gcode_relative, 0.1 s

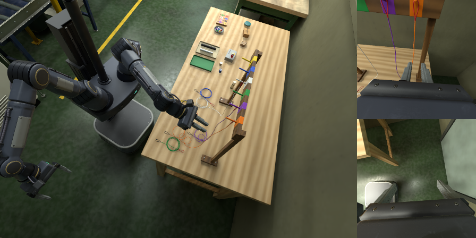R 306 -598 224, 34 4 -94, 10 -99 0, 110. L 711 -62 334, 89 18 -42, 20 -98 0, 23. Camera 729 -442 1080, -17 42 -89, 85 53 9

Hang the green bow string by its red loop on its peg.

T2 G91 G1 X-4.5 Y-4.0 Z-20.6 A-0.7 B3.7 C0.0 S23.4
